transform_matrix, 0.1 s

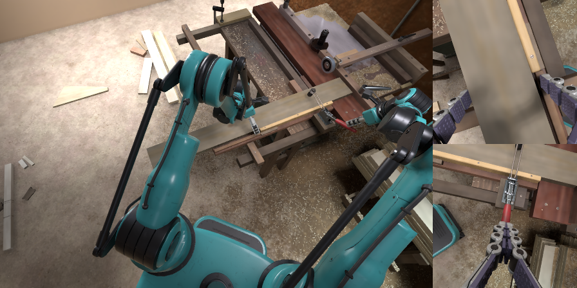R 692 -288 975, 25 24 -94, 71 -71 1, 0. L 632 86 855, 16 -28 -95, -79 -62 5, 116. Camera 37 24 1766, 42 17 -89, 37 -93 0
right matrix: 0.663 0.706 0.248 0.692 0.665 -0.708 0.238 -0.288 0.344 0.007 -0.939 0.975; gripper: 0.000
left matrix: 0.595 -0.787 0.163 0.632 -0.736 -0.615 -0.283 0.086 0.323 0.048 -0.945 0.855; gripper: 0.116

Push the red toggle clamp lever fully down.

right matrix: 0.664 0.707 0.245 0.684 0.666 -0.707 0.237 -0.296 0.341 0.006 -0.940 0.953
left matrix: 0.588 -0.794 0.158 0.629 -0.742 -0.606 -0.287 0.082 0.324 0.052 -0.945 0.855
